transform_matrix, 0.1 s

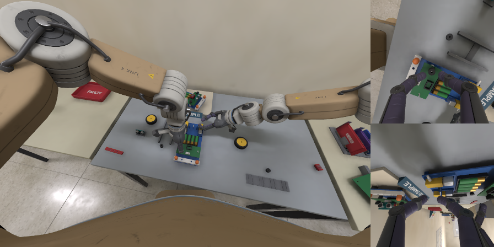R 460 -86 875, 34 64 -69, -88 47 0, 19, tips 0 -18 146, 0 18 146. L 337 26 880, 0 0 -100, 97 26 0, 24, tips 0 21 146, 0 -20 147. Base. Head 0 54. Camera 93 -2 1381, 58 0 -81, 0 -100 0
right matrix: -0.327 -0.881 0.340 0.460 -0.605 0.472 0.641 -0.086 -0.726 0.004 -0.688 0.875; gripper: 0.019; thumb: 0.000 -0.018 0.146; index: 0.000 0.018 0.146
left matrix: -0.262 0.965 0.001 0.337 0.965 0.262 -0.005 0.026 -0.005 0.000 -1.000 0.880; gripper: 0.024; thumb: 0.000 0.021 0.146; index: 0.000 -0.020 0.147
base: 0.000 0.000 0.000
head: -0.001 0.948

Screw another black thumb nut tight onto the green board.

right matrix: -0.328 -0.882 0.338 0.460 -0.606 0.471 0.641 -0.086 -0.725 0.005 -0.689 0.881; gripper: 0.018; thumb: 0.000 -0.017 0.146; index: 0.000 0.017 0.146
left matrix: -0.263 0.965 0.000 0.338 0.965 0.263 -0.004 0.027 -0.004 -0.001 -1.000 0.893; gripper: 0.052; thumb: 0.000 0.035 0.146; index: 0.000 -0.035 0.147
head: 0.001 0.948
